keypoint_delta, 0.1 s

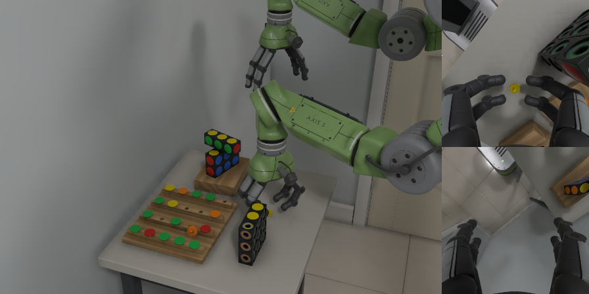R 131 552 1240, 0 100 0, -88 0 -48, 126, tips 18 -74 147, 18 74 147, -18 74 147, -18 -74 147. L 94 713 911, 2 100 -4, -92 0 -38, 30, tips 18 23 131, 18 -23 130, -18 -23 130, -18 23 130. Base. Camera 1518, -1 52 86, 100 2 0

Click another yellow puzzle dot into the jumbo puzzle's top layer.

R500500500m500500500 L501502499503499502495499499t500500500i500500500m500500500r500500500 B500500500
